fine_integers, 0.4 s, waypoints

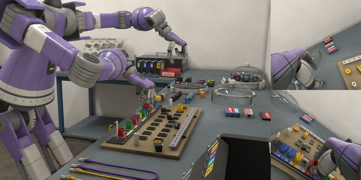R 437 91 60, 6 0 -100, 100 -1 6, 6, tips 15 31 124, 16 60 125, 7 45 63, -10 43 56. L 516 319 219, 0 0 -100, -97 -25 0, 19, tips 15 -23 125, 15 -70 125, 6 -43 74, -10 -40 66. Base. Camera 797 -1075 384, -32 92 -21, 94 33 0
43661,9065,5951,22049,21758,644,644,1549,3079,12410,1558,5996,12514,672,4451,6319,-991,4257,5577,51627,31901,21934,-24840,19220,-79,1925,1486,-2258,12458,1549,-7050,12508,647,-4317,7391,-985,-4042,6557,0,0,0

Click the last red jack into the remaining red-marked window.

43671,8938,5791,22085,21997,438,0,1934,6386,10933,2252,2783,10880,663,4404,6342,-988,4214,5606,51621,31924,21915,-24844,19220,-79,1909,1507,-2287,12416,1544,-7034,12504,642,-4389,7339,-990,-4107,6492,11,8,1
